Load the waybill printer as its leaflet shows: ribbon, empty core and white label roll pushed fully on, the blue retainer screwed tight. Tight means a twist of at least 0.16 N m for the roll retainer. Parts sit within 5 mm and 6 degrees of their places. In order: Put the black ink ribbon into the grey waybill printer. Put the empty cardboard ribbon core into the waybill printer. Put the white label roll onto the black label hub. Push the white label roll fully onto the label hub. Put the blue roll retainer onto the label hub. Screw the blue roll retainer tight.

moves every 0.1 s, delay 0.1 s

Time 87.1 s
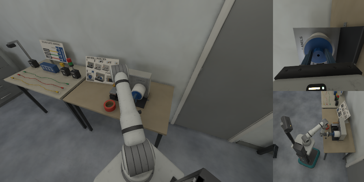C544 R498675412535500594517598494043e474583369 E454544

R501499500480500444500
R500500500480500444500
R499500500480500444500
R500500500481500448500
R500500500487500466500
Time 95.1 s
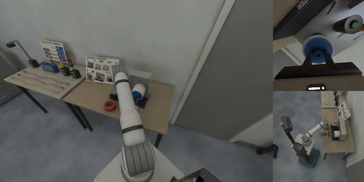C544 R498676412534501594425439527035e475583368 E454544

R505498498521501554500
R504499499520501554500
R504499499519501550500
R504499499515501540500
R504499498512501532500
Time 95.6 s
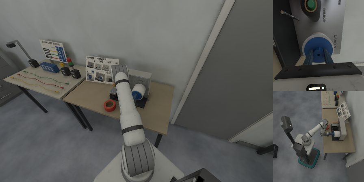C544 R498675412534500594504400498034e474583368 E454544

R504499498511501529500
R504500498509501523500
R504500498505501513500
hold
hold
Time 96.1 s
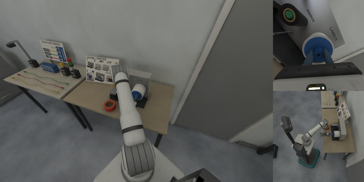C544 R498675412534499594540410485034e474583368 E454544

R504500499500501501500
R504500499502501506500
R504500499504501512500
R504500499506501516500
R504500499506501516500
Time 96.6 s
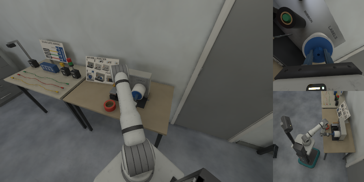C544 R498675412534500594549415482034e475583368 E454544

R503500499504501511500
hold
hold
R501500500500500500500
hold
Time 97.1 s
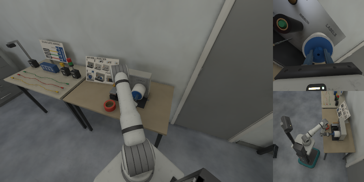C544 R498675412534499594559423478034e474583369 E454544

hold
hold
hold
R500500500
hold
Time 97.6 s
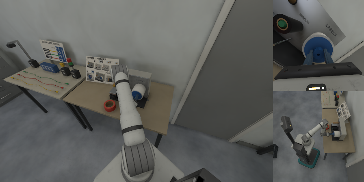C544 R498675412534499594559423478034e474583369 E454544

hold
hold
R500500500500500500510
R500500500500500500509
hold
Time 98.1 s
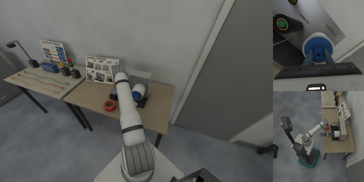C544 R498675413534499594559423478041e474583369 E454544

hold
R500499496500500500504
R498499486500501501500
R494499475500501501511
R489500466
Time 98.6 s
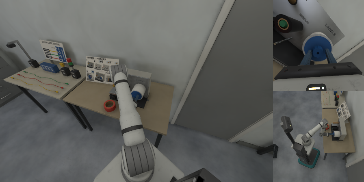C544 R497675409535500594560423477052e473583368 E454544

R488500464500500500504
R489500469
R492500478
R497500489
hold
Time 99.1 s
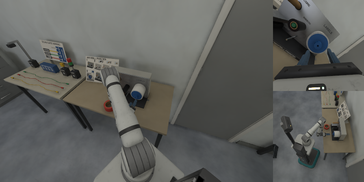C544 R492675395535500594560423478060e461586365 E454544

hold
R500500500
hold
hold
hold
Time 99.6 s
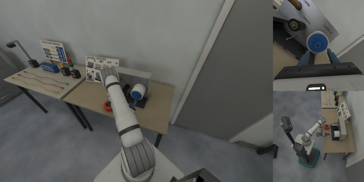C544 R492675394535500594560423478060e460586365 E454544

hold
hold
hold
hold
hold
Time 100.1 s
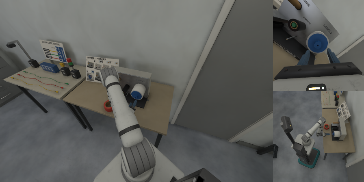C544 R492675394535500594560423478060e460586365 E454544

hold
hold
hold
hold
hold
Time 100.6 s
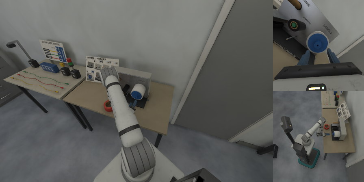C544 R492675394535500594560423478060e460586365 E454544

hold
hold
hold
